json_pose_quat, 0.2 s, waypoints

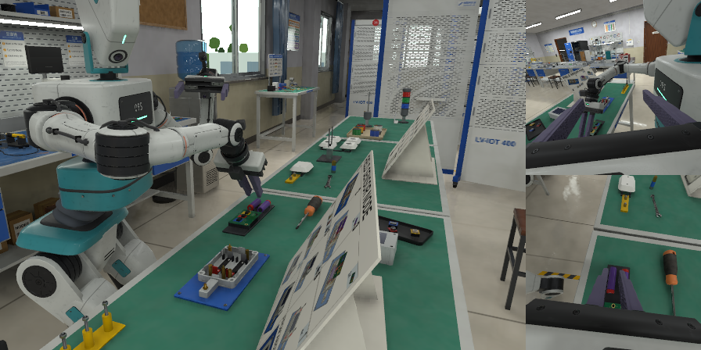R 469 15 59, 17 61 -77, 97 -26 0, 23. L 289 128 322, 14 -98 -16, -99 -15 4, 128. Base. Camera 615 -1023 427, -11 95 -29, 99 12 1
{"right": {"position": [0.469, 0.015, 0.059], "rotation": [0.203, -0.748, -0.573, -0.267], "gripper": 0.023}, "left": {"position": [0.289, 0.128, 0.322], "rotation": [0.435, 0.584, -0.487, 0.482], "gripper": 0.128}, "base": [0.000, 0.000, 0.000]}

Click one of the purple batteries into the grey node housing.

{"right": {"position": [0.470, 0.018, 0.042], "rotation": [0.204, -0.748, -0.573, -0.268]}}
